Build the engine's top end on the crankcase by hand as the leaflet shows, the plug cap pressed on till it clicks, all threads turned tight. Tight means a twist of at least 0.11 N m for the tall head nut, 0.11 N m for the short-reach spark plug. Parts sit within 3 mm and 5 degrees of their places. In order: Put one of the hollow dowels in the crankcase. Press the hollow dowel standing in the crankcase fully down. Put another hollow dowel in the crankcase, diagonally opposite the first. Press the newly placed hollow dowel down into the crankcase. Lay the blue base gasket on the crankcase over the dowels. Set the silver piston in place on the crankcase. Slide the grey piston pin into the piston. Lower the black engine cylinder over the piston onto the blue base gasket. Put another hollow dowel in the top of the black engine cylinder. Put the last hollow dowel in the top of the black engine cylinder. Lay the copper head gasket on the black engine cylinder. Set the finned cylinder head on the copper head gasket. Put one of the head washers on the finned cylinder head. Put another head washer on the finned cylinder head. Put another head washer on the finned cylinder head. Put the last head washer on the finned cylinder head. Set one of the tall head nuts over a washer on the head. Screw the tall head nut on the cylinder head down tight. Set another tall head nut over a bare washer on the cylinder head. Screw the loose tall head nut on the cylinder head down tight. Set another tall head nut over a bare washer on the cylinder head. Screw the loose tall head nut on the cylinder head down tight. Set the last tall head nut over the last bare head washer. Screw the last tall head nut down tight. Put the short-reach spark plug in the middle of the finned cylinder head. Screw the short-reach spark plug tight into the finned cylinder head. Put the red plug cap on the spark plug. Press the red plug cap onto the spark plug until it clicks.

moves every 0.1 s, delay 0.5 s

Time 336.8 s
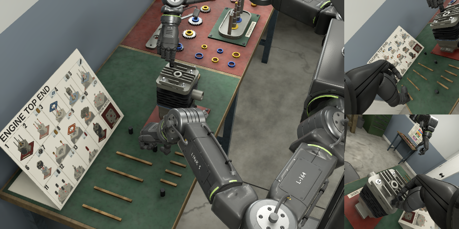C547 R504725520499600496487496401003t510527605i515548606m506538558r492535552l482534547e578680559 L495718423500600500579500439011t514477591i514444592m505464562r492466555l482467550e548675342

Rt490502500i509498500
Rt489505500i510495500
Rt494507499i506494499
Rt501509499i500492498
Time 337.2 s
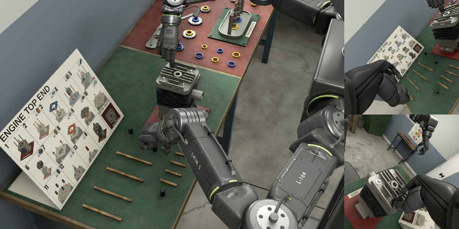C547 R504725520499600496487496401007t514524605i513551606m506538558r492535552l482534547e578680559 L495718423500600500579500439011t514477591i514444592m505464562r492466555l482467550e548675342

Rt507511498i495489497
Rt509511498i494488497
Rt510507499i496493498
Ri496493497
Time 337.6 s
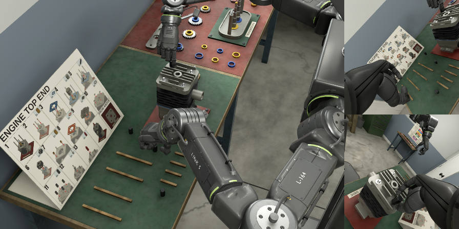C547 R504725520499600496487496401007t504525605i522551606m506538558r492535552l482534547e578680559 L495718423500600500579500439011t514477591i514444592m505464562r492466555l482467550e548675342

R501500500t510508498
Rt510509497
Ri497491496
Ri496491496
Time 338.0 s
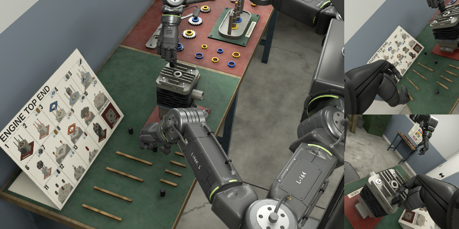C547 R504725521499600496487496401000t504531604i522544605m506538558r492535552l482534547e578680559 L495718423500600500579500439011t514477591i514444592m505464562r492466555l482467550e548675342

Rt509512496
hold
hold
Rt503499500i499502500
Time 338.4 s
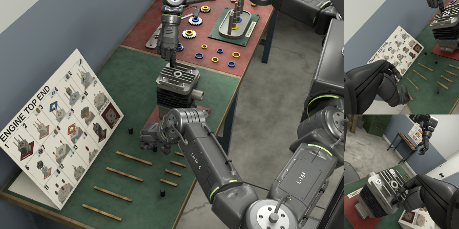C547 R504725520499600496487496401001t507529605i519546606m506538558r492535552l482534547e578680559 L495718423500600500579500439011t514477591i514444592m505464562r492466555l482467550e548675342

Rt502496500i499505500
Rt501496500i499505500
Rt497498500i503503500
Rt491501500i507500500
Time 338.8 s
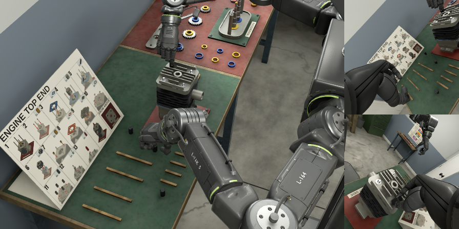C547 R504725520499600496487496401003t511527605i514548606m506538558r492535552l482534547e578680558 L495718423500600500579500439011t514477591i514444592m505464562r492466555l482467550e548675342

Rt489504500i510496500
Rt492506499i508494499
Rt498507499i502493499
Rt505510499i497490498
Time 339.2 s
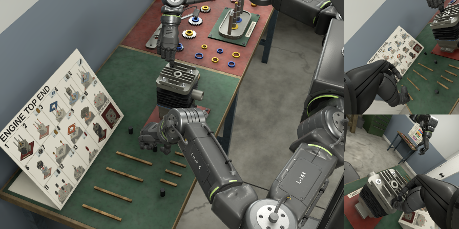C547 R504725520499600496487496401008t514524605i513552606m506538558r492535552l482534547e578680559 L495718423500600500579500439011t514477591i514444592m505464562r492466555l482467550e548675342

Rt509511499i494489497
Rt510507499i495492497
hold
Rt509508498
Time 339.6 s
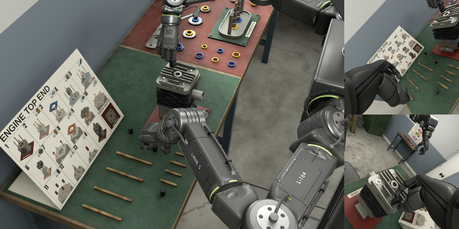C547 R504725520499600496487496401006t504525605i522551606m506538558r492535552l482534547e578680559 L495718423500600500579500439011t514477591i514444592m505464562r492466555l482467550e548675342

Rt509509497
Rt509510497i497491496
Ri496491496
Rt509511496
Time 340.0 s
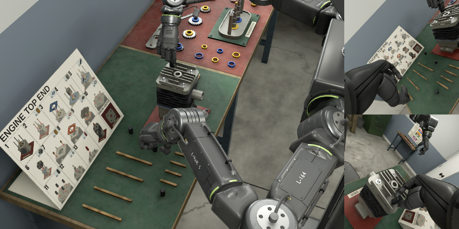C547 R504725520499600496487496401000t504531605i521545606m506538558r492535552l482534547e578680559 L495718423500600500579500439011t514477591i514444592m505464562r492466555l482467550e548675342

hold
Rt507513496
Rt503500500i498501500
Rt503497500i499504500
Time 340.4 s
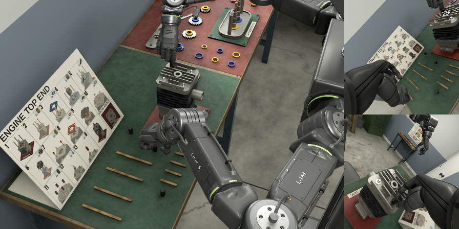C547 R504725520499600496487496401001t507529605i519547606m506538558r492535552l482534547e578680559 L495718423500600500579500439011t514477591i514444592m505464562r492466555l482467550e548675342

Rt503496500i499505500
Rt499497500i501504500
Rt493500500i506501500
Rt489503500i509497500
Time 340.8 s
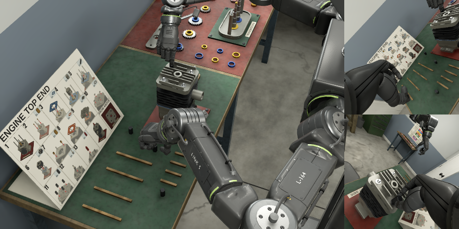C547 R504725520499600496487496401003t511527605i514548606m506538558r492535552l482534547e578680558 L495718423500600500579500439011t514477591i514444592m505464562r492466555l482467550e548675342

Rt489505500i509495500
Rt495506499i504494499
Rt503509499i499492498
Rt509511498i495489497
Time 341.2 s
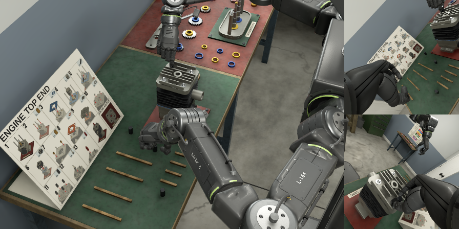C547 R504725520499600496487496401009t514523605i513553606m506538558r492535552l482534547e578680559 L495718423500600500579500439011t514477591i514444592m505464562r492466555l482467550e548675342

Rt509511498i495489497
R502500500t510507499i496492498
hold
Rt510508498i497492496
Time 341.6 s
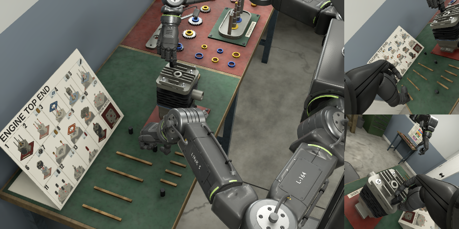C547 R504725520499600496487496401003t502527605i524549606m506538558r492535552l482534547e578680559 L495718423500600500579500439011t514477591i514444592m505464562r492466555l482467550e548675342

Ri496491496
Rt510510496
R502500501i497491496
Rt509512496i498490496
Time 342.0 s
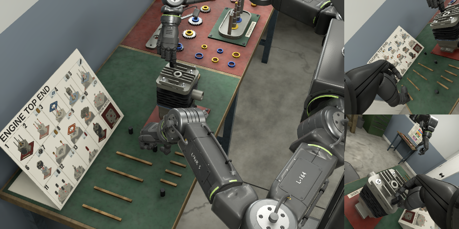C547 R504725520499600496487496401000t505530605i521545606m506538558r492535552l482534547e578680559 L495718423500600500579500439011t514477591i514444592m505464562r492466555l482467550e548675342

hold
Rt507513496
Rt503498500i499503500
Rt503496500i499505500
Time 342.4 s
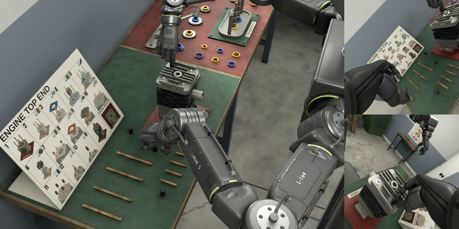C547 R504725520499600496487496401002t507528605i517547606m506538558r492535552l482534547e578680559 L495718423500600500579500439011t514477591i514444592m505464562r492466555l482467550e548675342

Rt501496500
Rt496498500i504502500
Rt491501500i509499500
Rt489505500i510496500
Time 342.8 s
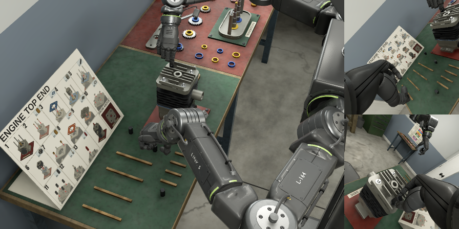C547 R504725520499600496487496401003t511527605i514548606m506538558r492535552l482534547e578680559 L495718423500600500579500439011t514477591i514444592m505464562r492466555l482467550e548675342

Rt493506499i507495499
Rt500508499i501493499
Rt506510499i496490498
Rt509511498i494488496
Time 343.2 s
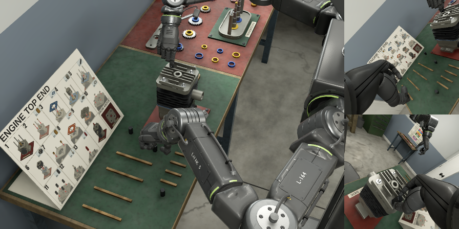C547 R504725521499600496487496401009t512523605i514553606m506538558r492535552l482534547e578680559 L495718423500600500579500439011t514477591i514444592m505464562r492466555l482467550e548675342

Rt510507499i495492497
Rt510507499
Rt510508498
Ri497492496
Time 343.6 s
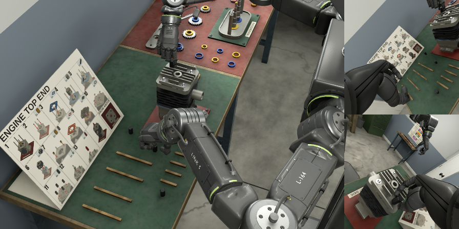C547 R504725521499600496487496401001t503529604i524547605m506538558r492535552l482534547e578680559 L495718423500600500579500439011t514477591i514444592m505464562r492466555l482467550e548675342

Rt509510497i497491496
Rt509511496i497490496
Ri497489496
hold
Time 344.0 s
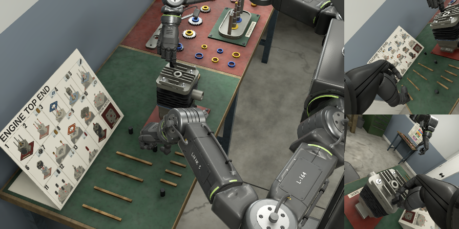C547 R504725521499600496487496401000t506529605i520546606m506538558r492535552l482534547e578680559 L495718423500600500579500439011t514477591i514444592m505464562r492466555l482467550e548675342

Rt506513496
Rt502499500i500501500
Rt502496500i500504500
Rt501496500i500505500
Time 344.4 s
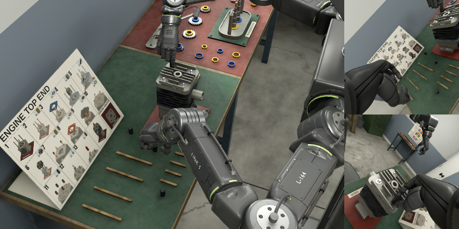C547 R504725521499600496487496401002t509528605i517548606m506538558r492535552l482534547e578680559 L495718423500600500579500439011t514477591i514444592m505464562r492466555l482467550e548675342

Rt497497499i502503499
Rt492500500i507500500
Rt489504500i510497500
Rt490506500i509495500
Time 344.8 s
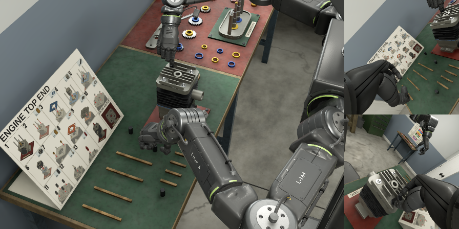C547 R504725521499600496487496401004t513527605i513549606m506538558r492535552l482534547e578680559 L495718423500600500579500439011t514477591i514444592m505464562r492466555l482467550e548675342

Rt496507499i503494499
Rt504509499i497491498
Rt509511499i494488497
Rt511507499i496491497
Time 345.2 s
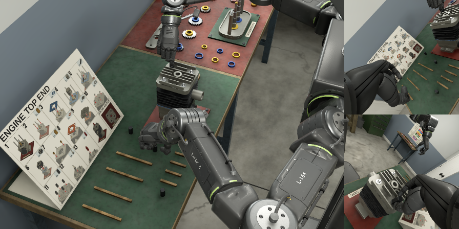C547 R504725520499600496487496401010t512523605i514553605m506538558r492535552l482534547e578680559 L495718423500600500579500439011t514477591i514444592m505464562r492466555l482467550e548675342

Ri496493497
Rt510507498
Ri496492497
Rt509509497i497491496
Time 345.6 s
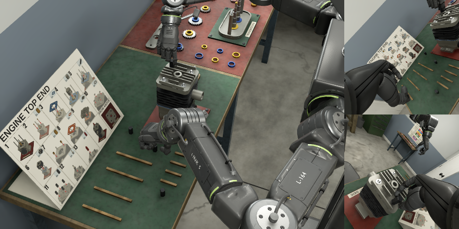C547 R504725521499600496487496401000t503530604i523546605m506538558r492535552l482534547e578680559 L495718423500600500579500439011t514477591i514444592m505464562r492466555l482467550e548675342

Rt509510497i497491496
Rt509511496
Ri498489496
Ri499489496
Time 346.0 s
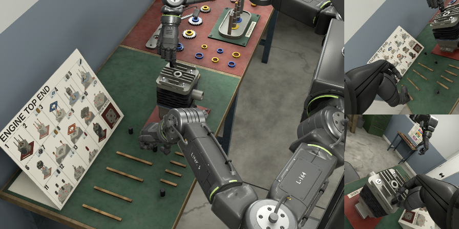C547 R504725520499600496487496401000t506529605i520546606m506538558r492535552l482534547e578680559 L495718423500600500579500439011t514477591i514444592m505464562r492466555l482467550e548675342

Rt503500500i498501500
Rt502497500i499503500
Rt502496500i499505500
Rt500497500i501504500
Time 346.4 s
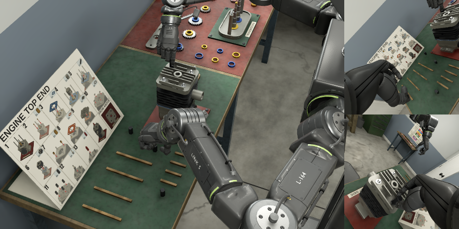C547 R504725520499600496487496401002t509528605i516548606m506538558r492535552l482534547e578680559 L495718423500600500579500439011t514477591i514444592m505464562r492466555l482467550e548675342

R501500500t494499500i505502500
Rt490502500i509498500
Rt489505500i510495500
Rt494506499i506494499
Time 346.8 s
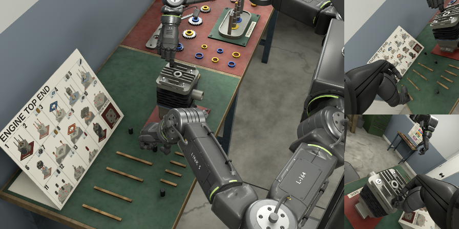C547 R504725521499600496487496401006t512526605i513550606m506538558r492535552l482534547e578680559 L495718423500600500579500439011t514477591i514444592m505464562r492466555l482467550e548675342

Rt502509499i500492498
Rt508511498i495489497
Rt509511498i494488497
Rt510507499i496492498
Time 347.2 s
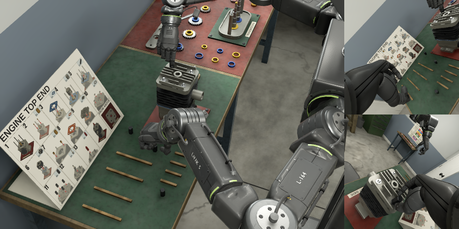C547 R504725520499600496487496401009t508523605i518553606m506538558r492535552l482534547e578680559 L495718423500600500579500439011t514477591i514444592m505464562r492466555l482467550e548675342

hold
Ri497492496
Rt510509498i496492496
Rt510510497
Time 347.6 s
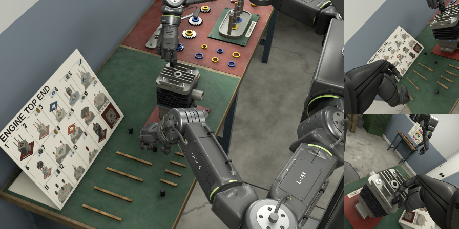C547 R504725520499600496487496401000t504531604i522545605m506538558r492535552l482534547e578680559 L495718423500600500579500439011t514477591i514444592m505464562r492466555l482467550e548675342

Rt510510496i497491496
Rt509511496i497490496
Rt508512496
hold
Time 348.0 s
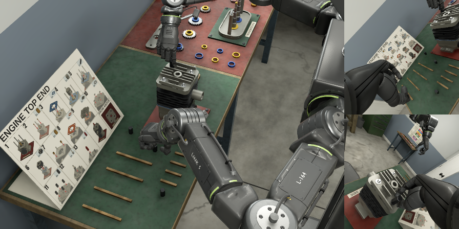C547 R504725520499600496487496401000t506530605i521545606m506538558r492535552l482534547e577680558 L495718423500600500579500439011t514477591i514444592m505464562r492466555l482467550e548675342

Rt503499500i499502500
Rt502496500i499505500
hold
Rt496498500i503503500
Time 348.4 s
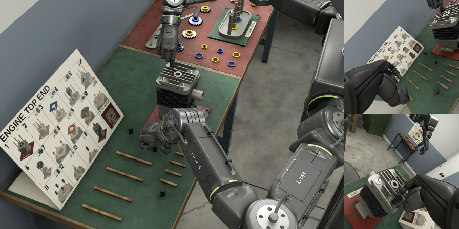C547 R504725520499600496487496401003t510527605i516548606m506538558r492535552l482534547e577680558 L495718423500600500579500439011t514477591i514444592m505464562r492466555l482467550e548675342

Rt492501500i508500500
Rt489504500i511497500
Rt492506499i508495499
Rt498507499i502493499
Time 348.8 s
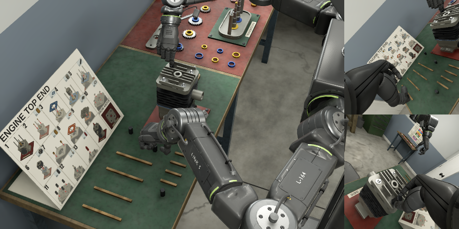C547 R504725520499600496487496401006t513525605i513550606m506538558r492535552l482534547e578680559 L495718423500600500579500439011t514477591i514444592m505464562r492466555l482467550e548675342

Rt505510499i496490498
Rt509511498i494488497
Rt510507499i495492497
hold
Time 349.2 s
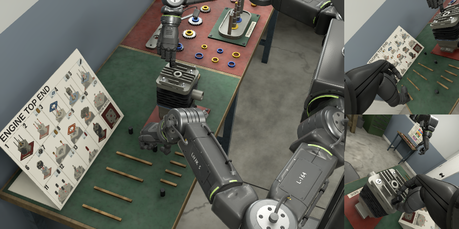C547 R504725520499600496487496401008t506524605i521552606m506538558r492535552l482534547e578680559 L495718423500600500579500439011t514477591i514444592m505464562r492466555l482467550e548675342

hold
Rt509509498
Rt509510497i497491496
hold
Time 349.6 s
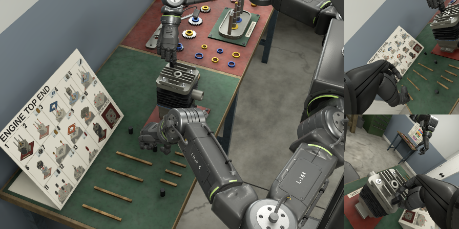C547 R504725520499600496487496401000t504531604i521545605m506538558r492535552l482534547e578680559 L495718423500600500579500439011t514477591i514444592m505464562r492466555l482467550e548675342

Rt509511496i497490496
hold
Rt508512496
Rt504500500i499501500
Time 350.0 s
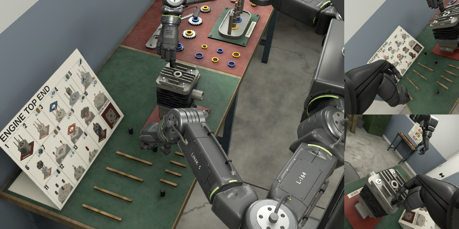C547 R504725520499600496487496401001t506529605i519547606m506538558r492535552l482534547e578680558 L495718423500600500579500439011t514477591i514444592m505464562r492466555l482467550e548675342

Rt503497500i498504500
Rt502496500i498505500
Rt499497499i501504499
Rt493499500i506501500
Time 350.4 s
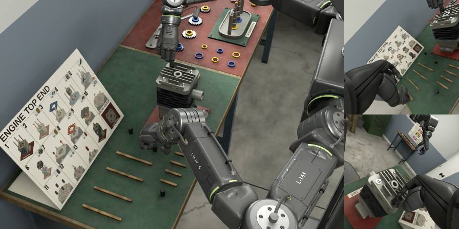C547 R504725520499600496487496401003t510527605i515548606m506538558r492535552l482534547e578680558 L495718423500600500579500439011t514477591i514444592m505464562r492466555l482467550e548675342

Rt490503500i510497500
Rt490505500i510495500
Rt495507499i504494499
Rt502509499i498492498
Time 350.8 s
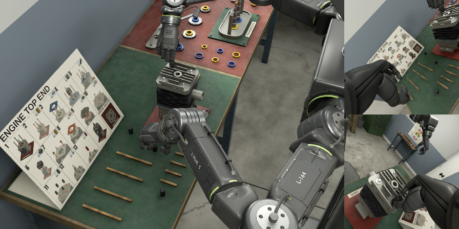C547 R504725520499600496487496401008t513524605i513552606m506538558r492535552l482534547e578680559 L495718423500600500579500439011t514477591i514444592m505464562r492466555l482467550e548675342

Rt508511498i495489497
Rt509511498i495489497
Rt510507499i496492498
hold
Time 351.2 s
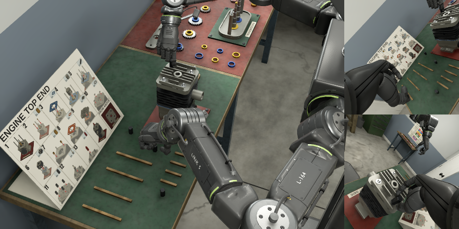C547 R504725520499600496487496401006t504525605i523551606m506538558r492535552l482534547e578680558 L495718423500600500579500439011t514477591i514444592m505464562r492466555l482467550e548675342

Rt510508498i496492496
hold
Rt509510497i496491496
Rt509511496
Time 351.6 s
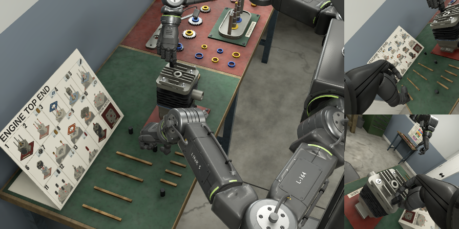C547 R504725520499600496487496401000t504531604i522545605m506538558r492535552l482534547e578680558 L495718423500600500579500439011t514477591i514444592m505464562r492466555l482467550e548675342

Rt509512496
hold
Ri500489496
Rt503498500i498503500
